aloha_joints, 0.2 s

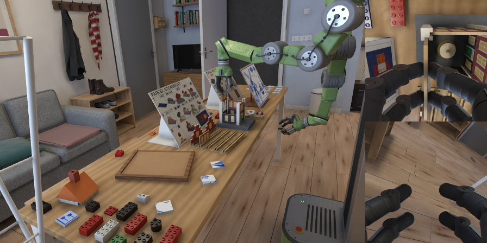R joints 80 -39 51 22 112 -66 -70, 322 -364 636, 88 -22 -42, 5 -84 55, 29, tips 18 -23 147, 18 22 147, -18 22 147, -18 -22 147. L joints -21 29 55 18 46 -128 65, 603 -3 949, 0 0 -100, -100 3 0, 0, tips 18 6 146, 18 -8 146, -18 -7 146, -18 7 146. Torso joints 714. Base. Camera 130 1302 1278, 47 -81 -34, -87 -48 -7
[-0.367, 0.513, 0.951, 0.321, 0.799, -2.241, 1.142, 0.00, 0.018, 0.006, 0.146, 0.018, -0.008, 0.146, -0.018, -0.007, 0.146, -0.018, 0.007, 0.146, 1.397, -0.674, 0.896, 0.387, 1.962, -1.153, -1.222, 0.23, 0.018, -0.023, 0.147, 0.018, 0.022, 0.147, -0.018, 0.022, 0.147, -0.018, -0.022, 0.147, 0.714, 0.000, 0.000, 0.000]

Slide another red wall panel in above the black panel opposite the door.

[-0.366, 0.484, 0.943, 0.349, 0.778, -2.207, 1.119, 0.00, 0.018, -0.011, 0.138, 0.018, 0.015, 0.133, -0.018, 0.016, 0.134, -0.018, -0.015, 0.134, 1.397, -0.674, 0.896, 0.388, 1.962, -1.153, -1.222, 0.24, 0.018, -0.023, 0.147, 0.018, 0.023, 0.147, -0.018, 0.023, 0.147, -0.018, -0.023, 0.147, 0.714, 0.000, 0.000, 0.000]
